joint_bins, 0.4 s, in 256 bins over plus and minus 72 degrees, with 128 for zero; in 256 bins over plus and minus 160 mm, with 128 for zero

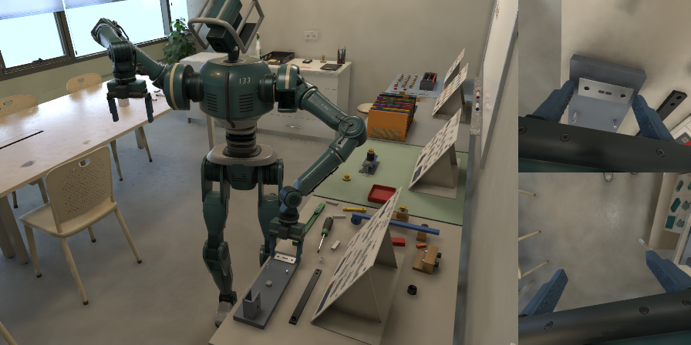R joints -20 138 36 107 -45 84 -142, 389 -253 485, 0 0 -100, 0 100 0, 110. L joints 70 48 -110 94 -121 47 -133, 462 246 38, 23 -6 -97, 25 97 0, 81. Torso joints 496. Base. Camera 1547 382 925, -87 -17 -46, -18 98 -3

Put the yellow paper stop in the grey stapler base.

128 128 128 128 128 128 128 255 125 139 130 151 116 138 158 96 128 128 128 128
